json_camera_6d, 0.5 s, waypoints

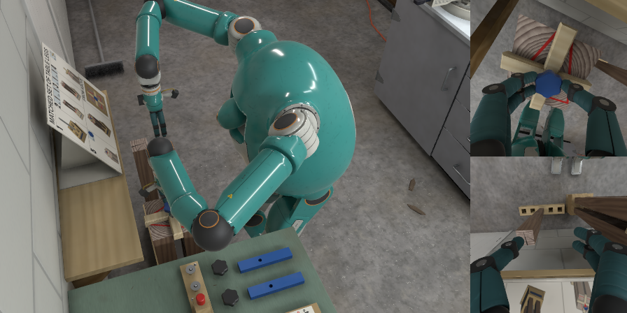R -259 -106 1537, 1 68 73, 31 69 -65, 75, tips 0 -47 145, 12 46 147, -12 45 147. L -193 147 1374, 1 69 72, -59 -58 56, 34, tips 0 27 145, 12 -24 146, -12 -25 146. Base. Camera 1966, -1 -69 -72
{"right": {"position": [-0.259, -0.106, 1.537], "rotation": [0.949, -0.235, 0.208, 0.314, 0.693, -0.649], "gripper": 0.075, "thumb": [0.000, -0.047, 0.145], "index": [0.012, 0.046, 0.147], "middle": [-0.012, 0.045, 0.147]}, "left": {"position": [-0.193, 0.147, 1.374], "rotation": [-0.804, 0.435, -0.405, -0.594, -0.577, 0.560], "gripper": 0.034, "thumb": [0.000, 0.027, 0.145], "index": [0.012, -0.024, 0.146], "middle": [-0.012, -0.025, 0.146]}, "base": [0.000, 0.000, 0.000]}

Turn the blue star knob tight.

{"right": {"position": [-0.258, -0.107, 1.537], "rotation": [0.949, -0.235, 0.208, 0.314, 0.693, -0.649], "gripper": 0.075, "thumb": [0.000, -0.047, 0.145], "index": [0.012, 0.046, 0.147], "middle": [-0.012, 0.046, 0.147]}, "left": {"position": [-0.191, 0.146, 1.373], "rotation": [-0.877, -0.340, 0.339, 0.480, -0.639, 0.601], "gripper": 0.019, "thumb": [0.000, -0.001, 0.134], "index": [0.012, -0.005, 0.139], "middle": [-0.012, -0.004, 0.139]}, "base": [0.000, 0.000, 0.000]}
